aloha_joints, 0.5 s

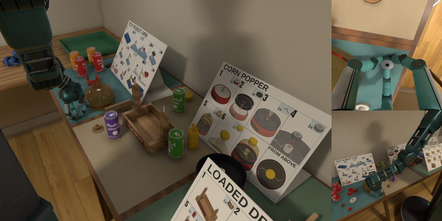R joints -56 32 44 -38 -89 -69, 381 319 795, 0 0 -100, -64 76 0, 22, tips 0 -18 152, 18 10 152, -16 9 152. Torso joints 764. Base. Camera -192 -420 1455, 71 37 -60, 45 -89 -1
[-0.971, 0.550, 0.767, -0.669, -1.549, -1.205, 0.15, 0.000, -0.018, 0.152, 0.018, 0.010, 0.152, -0.016, 0.009, 0.152, 0.764, 0.000, 0.000, 0.000]

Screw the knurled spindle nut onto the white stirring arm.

[-0.962, 0.471, 1.043, -0.679, -1.691, -1.335, 0.05, 0.000, -0.012, 0.149, 0.010, 0.006, 0.148, -0.008, 0.004, 0.148, 0.764, 0.000, 0.000, 0.000]
